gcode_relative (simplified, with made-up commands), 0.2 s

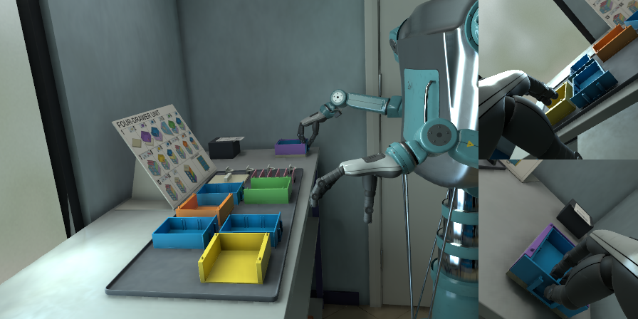R 340 -594 846, 19 -4 -98, 95 -23 19, 1, tips 14 37 124, 20 53 125, 1 53 125. L 388 243 883, 42 0 -91, -91 0 -42, 96, tips 15 12 123, 21 -106 124, 4 -106 125. Base. Camera 550 993 1184, 5 -97 -23, -100 -2 -9

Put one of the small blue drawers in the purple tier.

T1 G91 G1 X0.0 Y0.0 Z0.0 A0.0 B0.0 C0.0 S3.8
T1 M100 (thumb) -0.2 -3.0 0.6
T1 M100 (index) -0.1 1.9 0.0
T1 M100 (middle) -0.7 1.8 -0.1
